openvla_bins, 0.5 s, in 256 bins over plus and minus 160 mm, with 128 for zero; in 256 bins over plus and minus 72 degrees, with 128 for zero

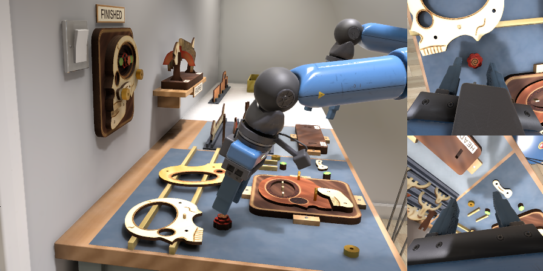R 327 -70 1222, -29 93 23, 68 37 -63, 62. L 44 118 794, -34 86 38, 42 -22 88, 48. Camera 371, 3 -97 -25

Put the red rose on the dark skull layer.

129 128 129 128 129 128 167 125 135 131 128 128 128 129
